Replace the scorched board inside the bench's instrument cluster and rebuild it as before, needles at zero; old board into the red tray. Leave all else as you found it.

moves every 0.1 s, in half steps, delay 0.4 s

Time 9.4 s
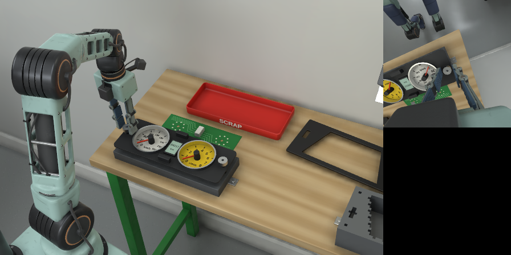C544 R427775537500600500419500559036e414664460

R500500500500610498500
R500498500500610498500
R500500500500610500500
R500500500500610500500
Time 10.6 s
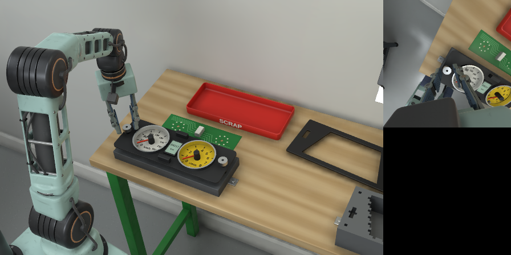C544 R427774537500600500598500519036e412664461

R500500500500610500500
R500500500500610500500
R500500500500610500500
R500500500500610500500
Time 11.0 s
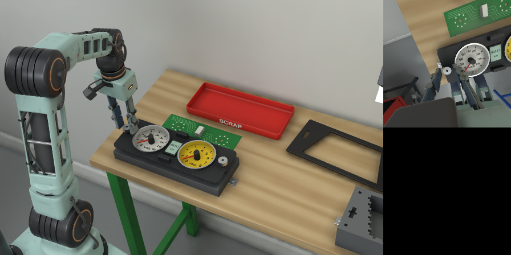C544 R427774537500600500573500432036e411663461

R500500500500612498500
R500500500500610498500
R500500500500608500500
R500500500500610500500
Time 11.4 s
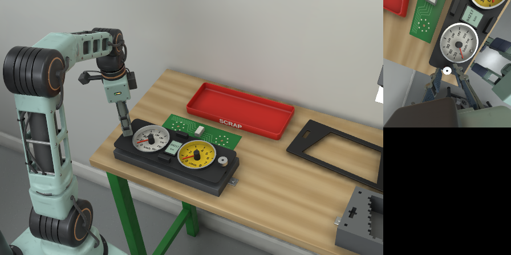C544 R427774537500600500498500400036e410664461

R500500500500608500500
R500500500500602498500
R500500500500570498500
R498500500500530500476
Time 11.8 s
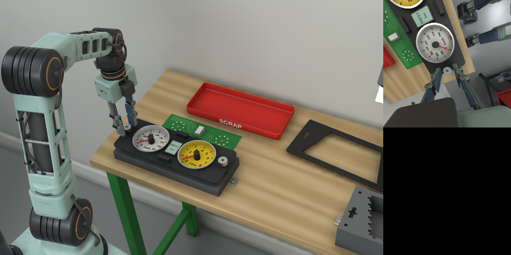C544 R427774537500600500424500435036e409664461

R500500500500510500500
R500500500500504500500
hold
hold
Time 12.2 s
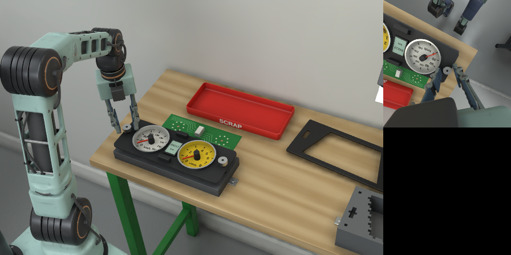C544 R427774537500600500402500481036e409663461

hold
hold
hold
hold
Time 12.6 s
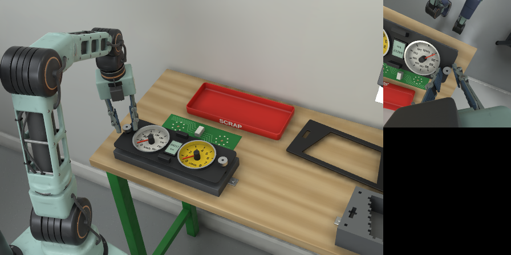C544 R427774537500600500401500484023e409663461

R500500500500454500500
R500500500500408500500
R500500500500390502500
R500500500500390502500
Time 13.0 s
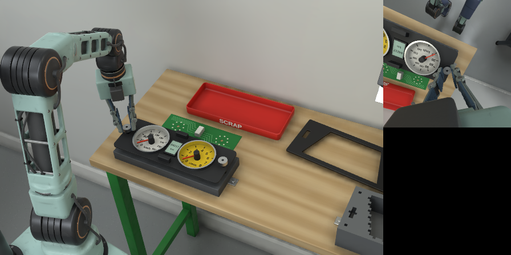C544 R427774537500600500401500484022e409663461

R500500500500390502500
R500500500500390502500
R500500500500392500500
R500500500500390500500
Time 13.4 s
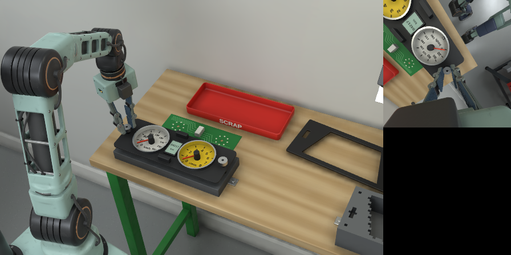C544 R427774537500600500440500420022e409663461

R500500500500390500500
R500500500500390500500
R500500500498390502500
R500500500498390500500
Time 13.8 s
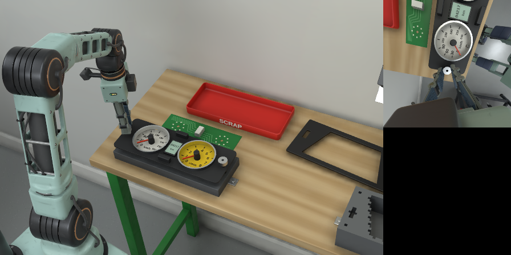C544 R427774537500600500508500400022e410663461

R500500500500392500500
R500500500500390500500
R500500500500390500500
R500500500500390502500
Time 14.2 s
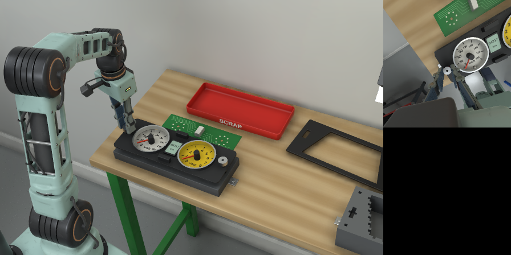C544 R427774537500600500585500448022e411663461

R500500500500390502500
R500500500500390500500
R500500500500392500500
R500500500498390502500
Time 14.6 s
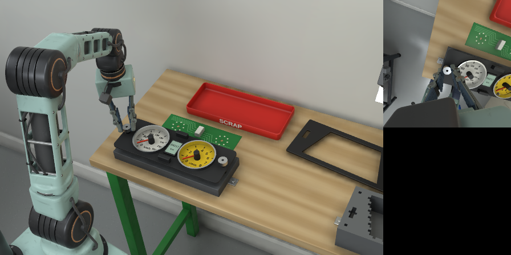C544 R427774537500600500598500519022e411663460

R500500500498388500500
R500500500500388500500
R500500500500390500500
R500500500498392500500
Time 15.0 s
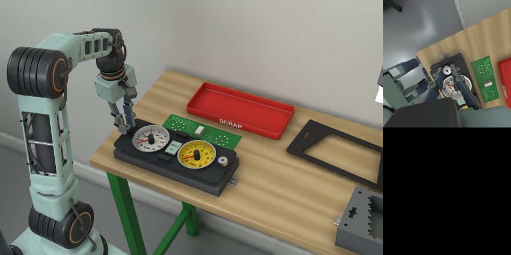C544 R427774537500600500553500585022e412663460

R500500500498390502500
R500500500500396502500
R500500500500432500500
R500500500500468500514
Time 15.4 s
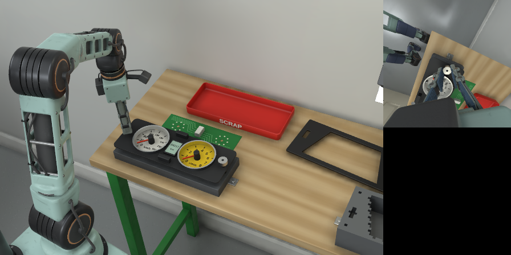C544 R427774537500600500462500592022e413664460

R500500500500488500500
R500500500500502500500
R500500500500544500500
R500500500500588500500
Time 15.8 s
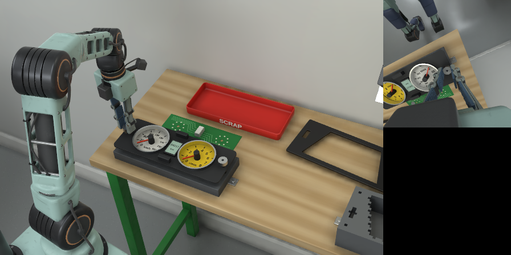C544 R427774537500600500421500562022e414664460

R500500500500606498500
R500500500500610498500
R500500500500610500500
R500500500500610500500
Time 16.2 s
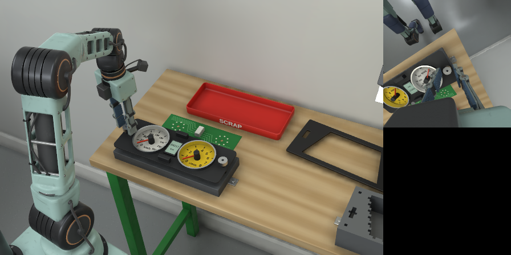C544 R427774537500600500435500576036e414664460

R500500500500612500500
R500500500500612500500
R500500500500608500500
R500500500500610498500
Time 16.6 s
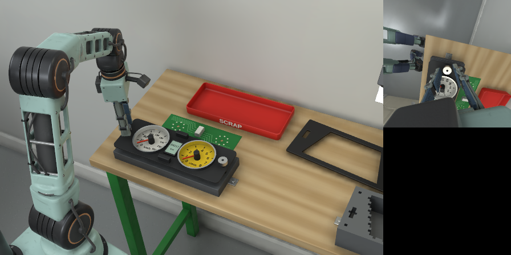C544 R427774537500600500512500599036e413664460

R500500500500610498500
R500500500500610500500
R500500500500608500500
R500500500500610500500
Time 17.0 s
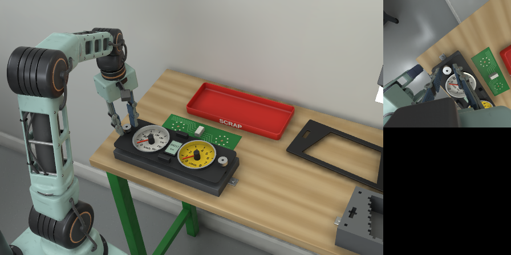C544 R427774537500600500582500557036e412664460

R500500500500610500500
R500500500500610500500
R500500500500612500500
R500500500500610500500
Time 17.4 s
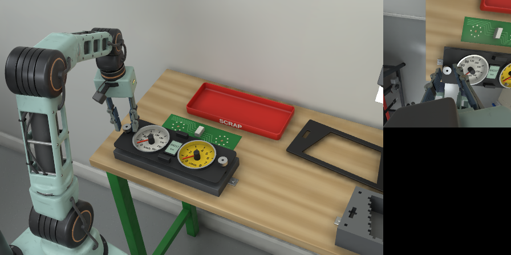C544 R427774537500600500597500477036e411663461

R500500500500608500500
R500500500500610498500
R500500500500610498500
R500500500500610500500
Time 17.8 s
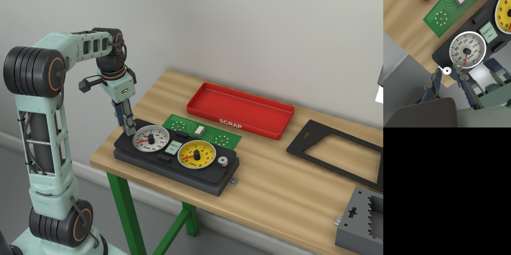C544 R427774537500600500548500412036e411663461

R500500500500610500500
R500500500500610500500
R500500500500610498500
R500500500500604498500
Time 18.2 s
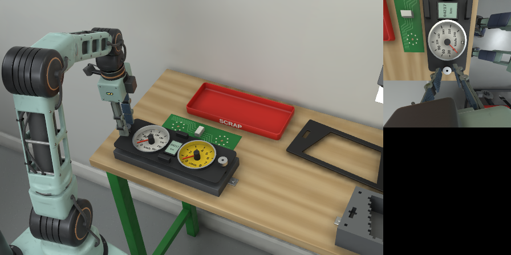C544 R427774537500600500468500405036e410663461

R500500500500570500500
R500500500500530500476
R500500500500510500500
R500500500500504500500
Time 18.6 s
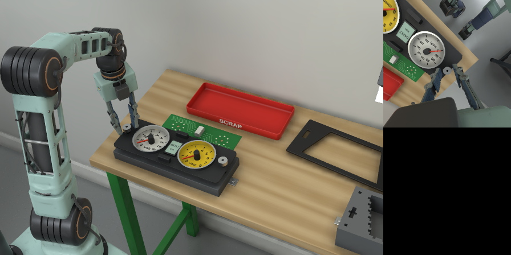C544 R427774537500600500405500469036e409663461

R500500500500502500500
hold
hold
hold
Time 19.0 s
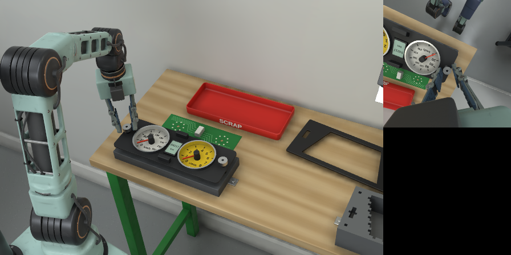C544 R427774537500600500401500483025e409663461

hold
R500500500500454500500
R500500500500408500500
R500500500500392500500
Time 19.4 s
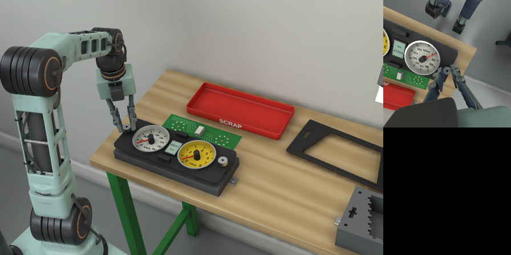C544 R427774537500600500401500484022e409663461

R500500500500390502500
R500500500500390502500
R500500500500390502500
R500500500500390502500
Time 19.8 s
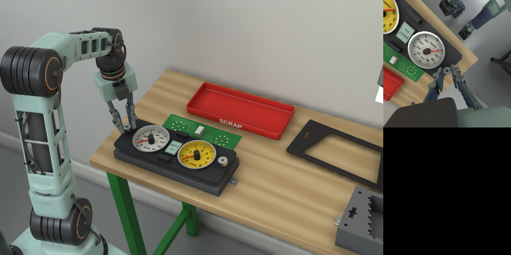C544 R427774537500600500418500443022e409663461

R500500500500390502500
R500500500500390500500
R500500500500390500500
R500500500500388500500
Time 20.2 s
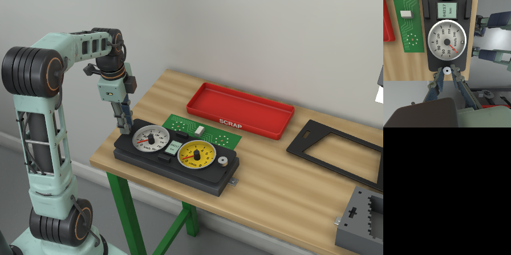C544 R427774537500600500487500401022e410663461

R500500500500390500500
R500500500498390500500
R500500500498390500500
R500500500500390500500
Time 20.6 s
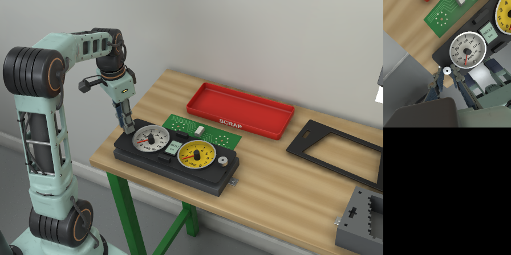C544 R427774537500600500573500431022e411663460

R500500500500390502500
R500500500498390502500
R500500500500390500500
R500500500500390500500
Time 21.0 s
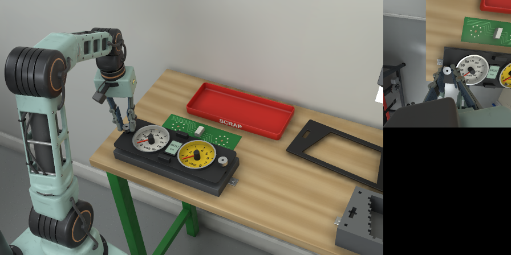C544 R427774537500600500600500508022e411663460

R500500500500390500500
R500500500500390500500
R500500500498390502500
R500500500498390500500
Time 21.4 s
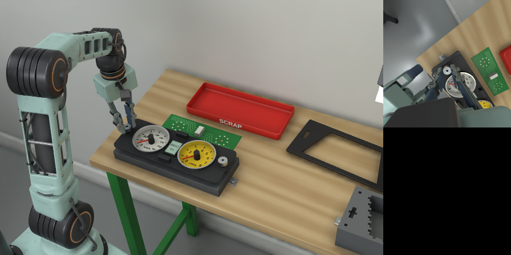C544 R427774537500600500569500573022e412663460

R500500500500390500500
R500500500500388500500
R500500500500396500500
R500500500500432500500
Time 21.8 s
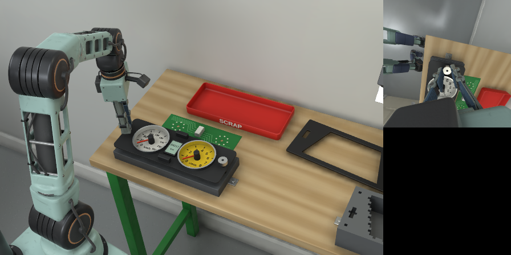C544 R427774537500600500492500600022e413664460

R500500500498468500514
R500500500498488500500
R500500500500502500500
R500500500502544500500
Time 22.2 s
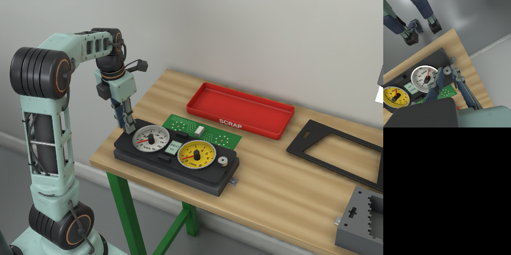C544 R427774537500600500425500566022e414664460

R502500500500588500500
R500500500500606500500
R500500500500610500500
R500500500500610500500
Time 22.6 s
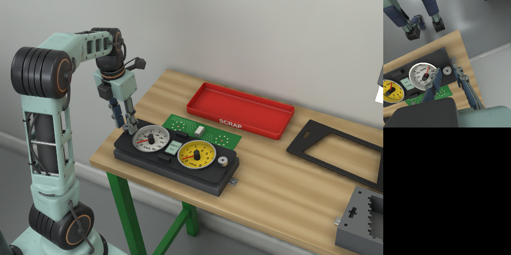C544 R427774537500600500423500564036e414664460

R500500500500610500500
R498500500500610500500
R500500500500610498500
R500500500498610498500
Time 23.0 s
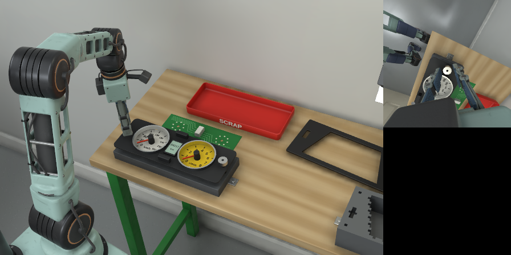C544 R428774537500600500502500600036e413664460

R500500500500610500500
R500500500500612500500
R500500500500610500500
R500500500500610500500
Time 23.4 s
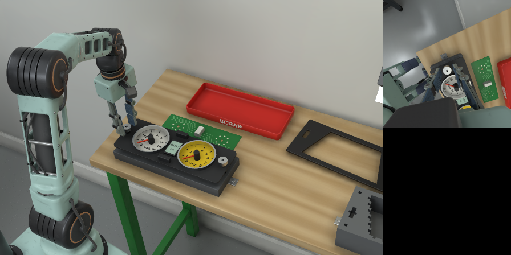C544 R427774537500600500568500573036e412663460

R500500500500610500500
R500500500500610500500
R500500500500610500500
R500500500500610498500
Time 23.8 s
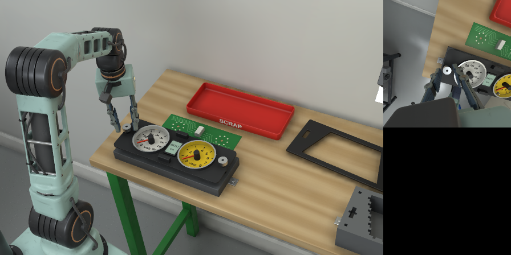C544 R427774537500600500600500498036e411663461

R500500500500610498500
R500500500500610500500
R500500500500610500500
R500500500500610500500
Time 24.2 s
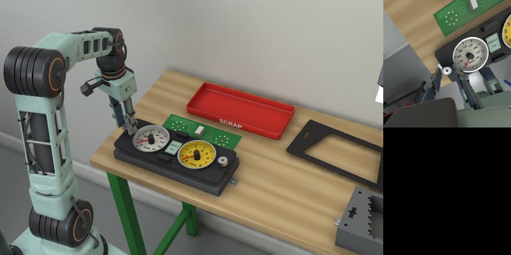C544 R427774537500600500557500418036e410663461

R500500500500610500500
R500500500500610498500
R500500500500608498500
R500500500500610500500
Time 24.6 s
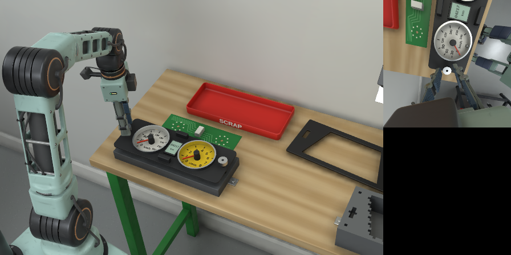C544 R427774537500600500488500401036e410663461

R500500500500602500500
R500500500500570500500
R498500500500530500476
R500500500500510500500
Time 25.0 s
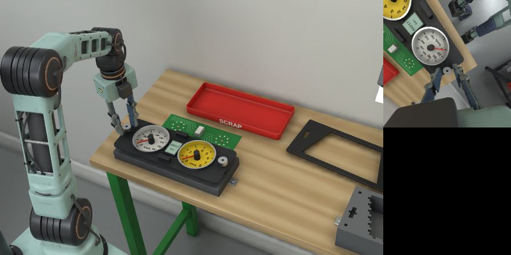C544 R427774537500600500418500442036e409663461

R500500500500504500500
hold
R500500500
hold
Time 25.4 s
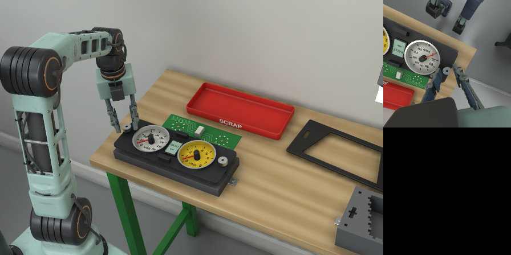C544 R427774537500600500401500483026e409663461

hold
hold
hold
R500500500500454500500
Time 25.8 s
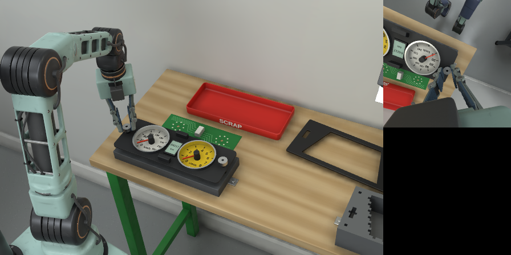C544 R427774537500600500401500484022e409663461

R500500500500408500500
R500500500500392500500
R500500500500392500500
R500500500500390500500
R500500500500390500500
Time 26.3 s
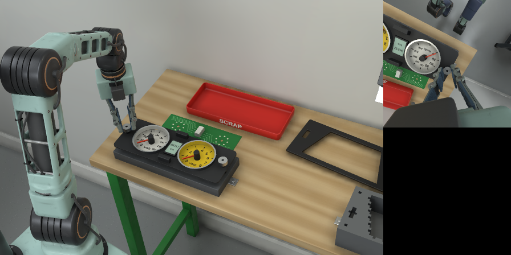C544 R427774537500600500405500470022e409663461

R500500500500388502500
R500500500500390502500
R500500500500392500500
R500500500500390500500
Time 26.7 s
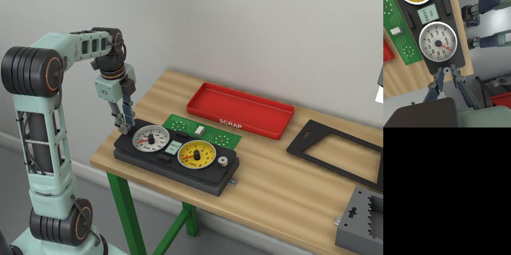C544 R427774537500600500457500410022e409663461

R500500500500390502500
R500500500500390502500
R500500500500390500500
R500500500500390500500
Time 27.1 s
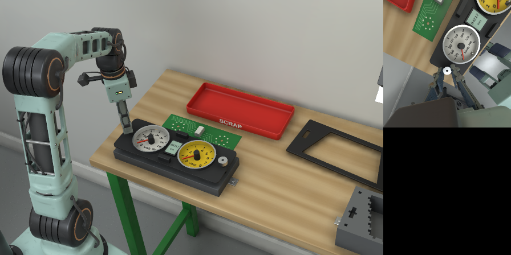C544 R427774537500600500539500408022e410663461

R500500500500390502500
R500500500498390502500
R500500500498390500500
R500500500500388502500
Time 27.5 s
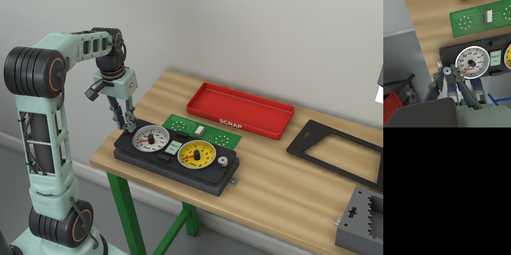C544 R427774537500600500597500477022e411663460

R500500500500390502500
R500500500500390500500
R500500500500390500500
R500500500498390500500
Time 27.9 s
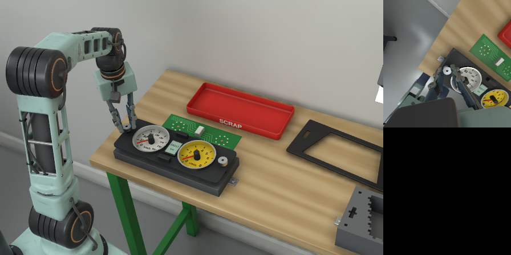C544 R427774537500600500588500548022e412663460

R500500500498390500500
R500500500500392502500
R500500500500390502500
R500500500498398500500
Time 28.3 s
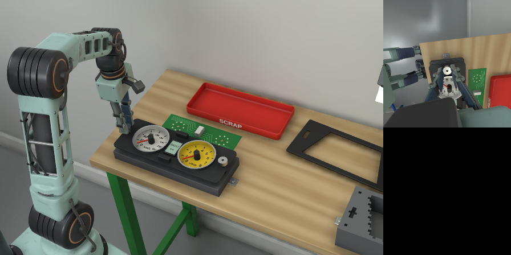C544 R427774537500600500513500599022e413663460

R500500500500432500500
R500500500500468500514
R500500500500488500500
R500500500500504500500
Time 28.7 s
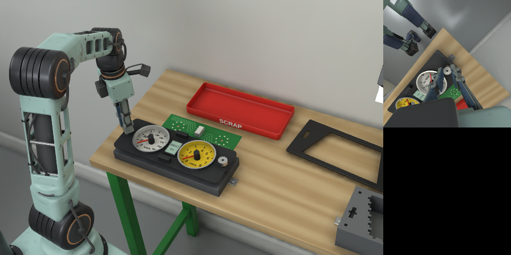C544 R427774537500600500443500582022e413664460

R502500500500544500500
R500500500500586500500
R500500500500606500500
R500500500500610500500
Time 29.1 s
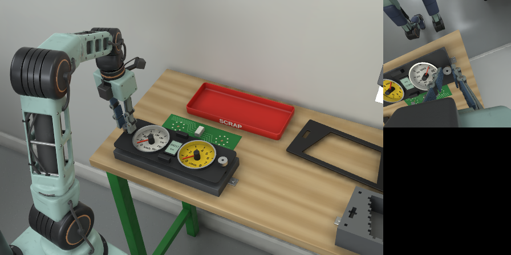C544 R427774537500600500419500559032e414664460

R500500500500612500500
R500500500500612500500
R498500500500608500500
R500500500498608500500
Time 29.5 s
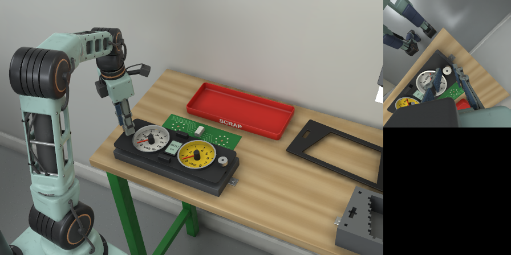C544 R427774537500600500471500596036e413663460

R500500500498610500500
R500500500500612500500
R500500500500610498500
R500500500500608498500
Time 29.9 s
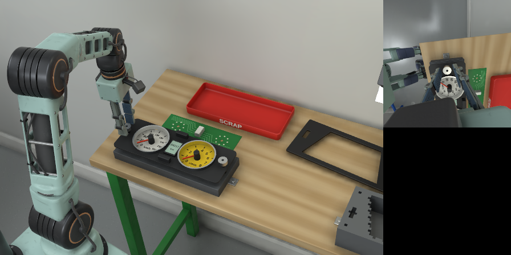C544 R427774537500600500543500590036e412663460

R500500500500608500500
R500500500500610500500
R500500500500610500500
R500500500500610500500
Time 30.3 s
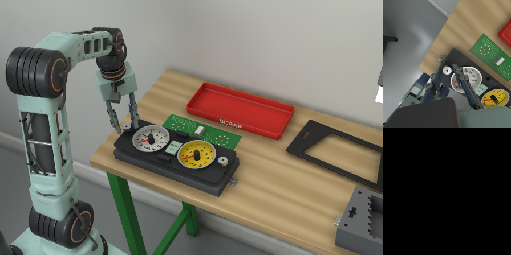C544 R427774537500600500596500528036e412663460

R500500500500610500500
R500500500500608498500
R500500500500610498500
R500500500500610500500
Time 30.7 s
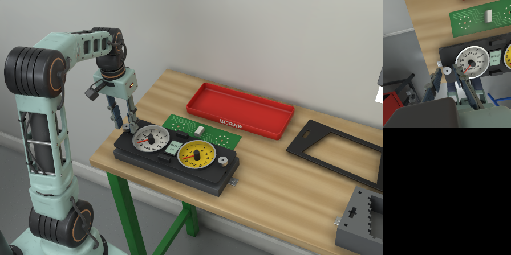C544 R427774537500600500579500439036e411663461

R500500500500610500500
R500500500500610500500
R500500500500610498500
R500500500500610498500
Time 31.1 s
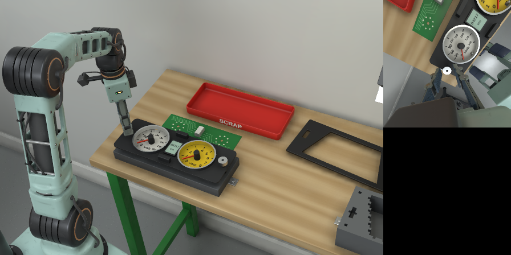C544 R427774537500600500519500402036e410663461

R500500500500610500500
R500500500500602500500
R500500500500568500500
R500500502500532500476
